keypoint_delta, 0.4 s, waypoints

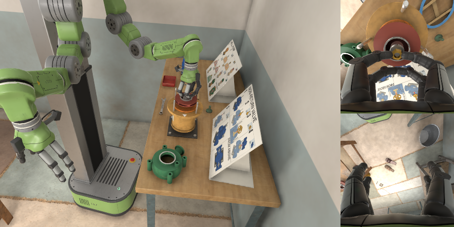R -328 532 419, 0 100 0, 92 0 -39, 126, tips 18 -74 147, 18 74 147, -18 74 147, -18 -74 147. L 124 620 922, 6 100 -5, 68 0 74, 15, tips 18 15 131, 18 -16 131, -18 -5 127, -18 6 127. Base. Camera 836, 3 62 78, 100 -5 0

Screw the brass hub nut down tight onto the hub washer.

R500499501501502500501500500i500500500m500500500r500500500 L491500499483500466489500522t500489493i500520489m500510494r500490495 B500500500
